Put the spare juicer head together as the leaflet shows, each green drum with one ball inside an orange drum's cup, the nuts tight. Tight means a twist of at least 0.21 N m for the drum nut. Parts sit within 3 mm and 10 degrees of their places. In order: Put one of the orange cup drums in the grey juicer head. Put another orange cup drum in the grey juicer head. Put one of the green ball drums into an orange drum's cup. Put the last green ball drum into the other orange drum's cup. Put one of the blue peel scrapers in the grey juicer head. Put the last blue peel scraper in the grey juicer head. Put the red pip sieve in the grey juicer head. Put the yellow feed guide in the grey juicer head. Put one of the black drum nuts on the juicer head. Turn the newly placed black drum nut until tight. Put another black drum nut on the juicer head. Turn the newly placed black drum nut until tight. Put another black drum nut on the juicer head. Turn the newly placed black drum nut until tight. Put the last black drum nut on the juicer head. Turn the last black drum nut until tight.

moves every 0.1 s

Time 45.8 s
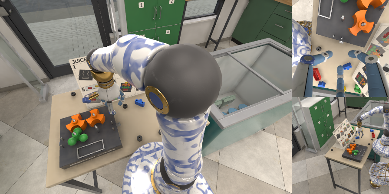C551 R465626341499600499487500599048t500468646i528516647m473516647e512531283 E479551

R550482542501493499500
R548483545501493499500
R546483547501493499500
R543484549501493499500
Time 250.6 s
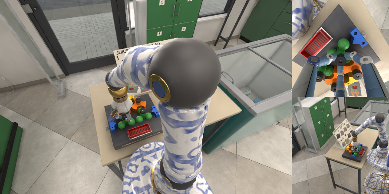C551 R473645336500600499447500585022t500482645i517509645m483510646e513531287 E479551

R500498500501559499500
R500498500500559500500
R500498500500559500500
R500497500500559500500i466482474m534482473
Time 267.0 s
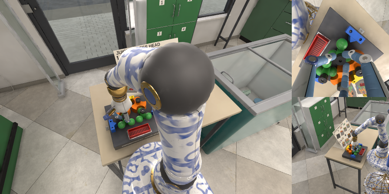C551 R473644336500600499454501589027t500479645i520503644m493523643e510531284 E479551

R502492500t500491501i506509501m486500503
R503488499500498500500t500494502i506509502m488496503
R507484496500493500500t500491502i508510502m487497503
R511480492500488500500t500488501i510509501m485499501
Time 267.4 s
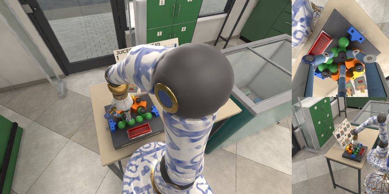C551 R475639335500600500448500586044t500470646i526513646m478519646e515530282 E479551

R519477486500480500500t500484501i513510501m483503501
R525476482500473500500t500482500i515510500m482506500e547499484
R531475478500467500500t500482500i516510500m482508500
R534476475499463500500t500482500i516509500m483508500
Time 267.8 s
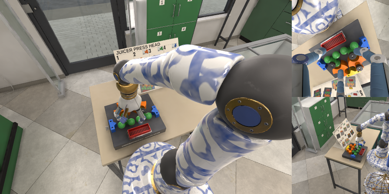C551 R484629329499600500423499564079t500451647i541523647m460524647e534530275 E479551

R534476476499464499500t500489500
R530478479499468499500i506504500
R522480485499476499500
R515483489499484499500
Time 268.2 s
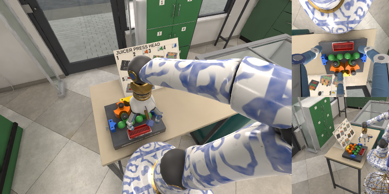C551 R497619320499600500402499521103t500440647i551530647m449529647e555535269 E479551

R508487493500490499500
R504491497
R501495499
R500498500499500500500
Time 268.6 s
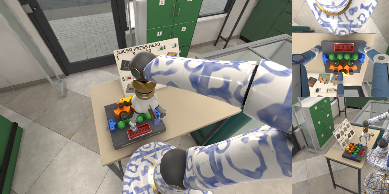C551 R498616318500600500401500515103t500440647i551530647m449529647e560537267 E479551

hold
hold
hold
hold
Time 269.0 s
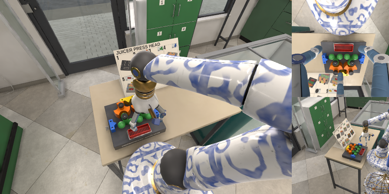C551 R498616318500600499401500515103t500440647i551530647m449529647e560537267 E479551

hold
hold
hold
hold
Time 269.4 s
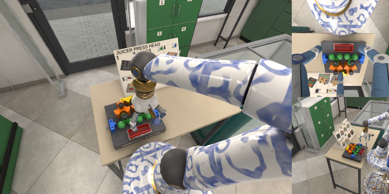C551 R498616318500600499401500515103t500440647i551530647m449529647e560537267 E479551

done
